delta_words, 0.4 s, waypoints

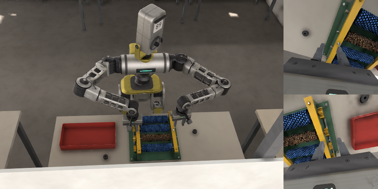R -11 1394 947, 0 100 -1, -100 0 -6, 40. L 272 1395 992, 0 100 0, -98 0 -20, 40. Base. Camera 2346, 2 75 66, 100 -3 0

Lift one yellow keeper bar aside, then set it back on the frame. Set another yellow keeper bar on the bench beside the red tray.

R right 33 down 43 away 23 tipaway 0 L left 27 down 42 near 9 cw 8 B500500500
